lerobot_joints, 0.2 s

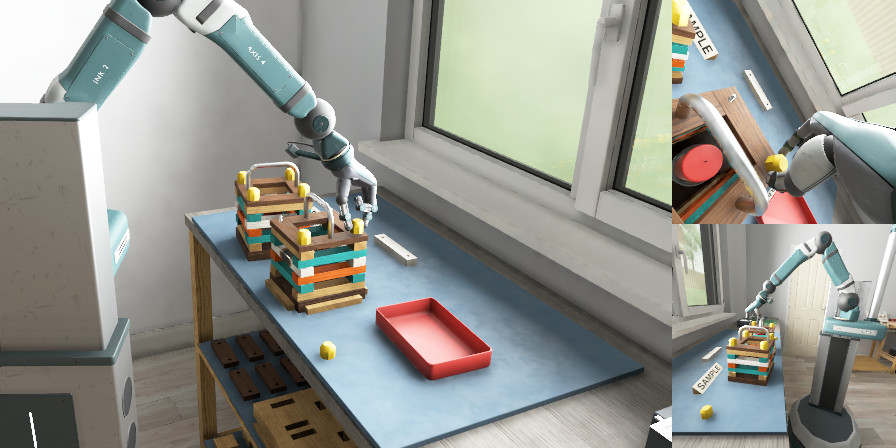R joints 73 28 109 11 -22, 220 -532 178, -23 -3 -97, 56 -82 -11, 14, tips 15 25 124, 15 66 124, 7 43 71. Torso joints 663. Base. Camera -1079 -396 714, 92 -7 -38, -6 -100 3
{"j1.pos": 73.4, "j2.pos": 27.9, "j3.pos": 108.8, "j4.pos": 10.9, "j5.pos": -22.2, "grip.pos": 15, "thumb_x.pos": 14.9, "thumb_y.pos": 25.2, "thumb_z.pos": 123.9, "index_x.pos": 15.3, "index_y.pos": 65.6, "index_z.pos": 124.1, "middle_x.pos": 6.6, "middle_y.pos": 43.4, "middle_z.pos": 71.0, "t1.pos": 662.7, "forward.pos": 0.0, "left.pos": 0.0, "turn_left.pos": 0.0}

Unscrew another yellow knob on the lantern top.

{"j1.pos": 75.2, "j2.pos": 27.9, "j3.pos": 108.6, "j4.pos": 12.5, "j5.pos": 5.3, "grip.pos": 12, "thumb_x.pos": 15.5, "thumb_y.pos": 27.5, "thumb_z.pos": 123.9, "index_x.pos": 15.3, "index_y.pos": 67.4, "index_z.pos": 124.6, "middle_x.pos": 6.6, "middle_y.pos": 43.4, "middle_z.pos": 72.5, "t1.pos": 662.7, "forward.pos": 0.1, "left.pos": 0.0, "turn_left.pos": 0.0}
